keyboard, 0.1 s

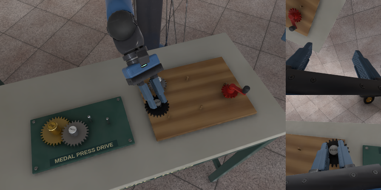R 35 523 305, 42 64 -64, -84 0 -55, 23. L 432 421 472, 4 99 -14, 83 5 56, 94. Camera 637, -1 85 53, 100 1 0

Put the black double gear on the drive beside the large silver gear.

R> a23 r2 s1 e3 x23
